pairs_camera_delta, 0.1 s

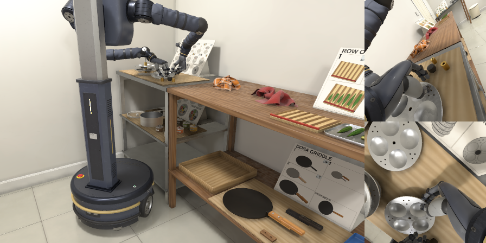R -71 -360 1880, -72 68 -16, 39 57 72, 0, tips 15 41 124, 25 53 124, 6 54 126, -10 40 62, -21 40 56. L -124 -314 1770, 29 95 15, -82 17 54, 15, tips 15 -34 123, 24 -64 126, 7 -65 126, -10 -40 66, -21 -39 60. Base. Camera 1168, 2 -95 -33

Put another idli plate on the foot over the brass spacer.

R: position x=+0 y=+0 z=+1 rotation rx=-0.1 ry=+0.0 rz=+0.1 grip=+1 thumb thumb_x=+5 thumb_y=+33 thumb_z=-19 index index_x=-4 index_y=-15 index_z=-7 middle middle_x=-2 middle_y=-19 middle_z=-12 ring ring_x=+0 ring_y=+0 ring_z=-3 little little_x=+0 little_y=+0 little_z=-1 | L: position x=-3 y=-1 z=-3 rotation rx=+0.0 ry=-0.2 rz=+0.4 grip=+17 thumb thumb_x=-1 thumb_y=+18 thumb_z=+2 index index_x=+0 index_y=+0 index_z=+0 middle middle_x=+0 middle_y=+0 middle_z=+0 ring ring_x=+0 ring_y=+0 ring_z=-1 little little_x=+0 little_y=+0 little_z=+0 | base forward=+0 left=+0 turn_left=+0.0
